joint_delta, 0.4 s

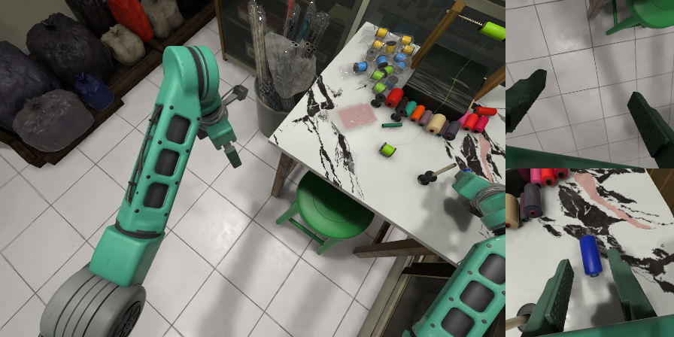R joints 22 -12 41 80 156 77 -20, 565 -474 35, 63 -29 -72, -41 -91 0, 42. L joints -7 -8 74 45 134 140 -93, 506 140 70, 2 -13 -99, -75 -65 7, 104. Torso joints 80. Base. Camera 254 13 612, 35 8 -93, 23 -97 0

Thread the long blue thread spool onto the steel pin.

R502549469444518453515500 L500499500500500500500500 B500500500
